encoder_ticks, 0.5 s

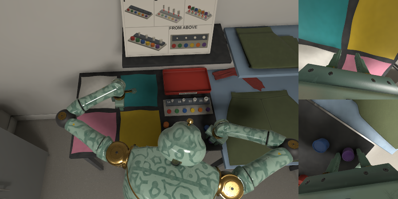R joints 125 52 -124 136 108 -82 132, 396 -211 16, 0 0 -100, -45 -89 0, 50. L joints 111 78 -89 124 131 -115 12, 438 356 97, 0 0 -100, -95 -31 0, 43. Torso joints 173. Base. Camera -35 61 1197, 45 12 -89, 26 -96 0
3476,2637,642,3597,3274,1120,3553,50,3306,2937,1038,3455,3541,743,2182,43,173,0,0,2048

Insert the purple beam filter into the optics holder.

3476,2640,642,3600,3270,1121,3555,43,3306,2936,1038,3455,3542,743,2182,43,173,0,0,2048
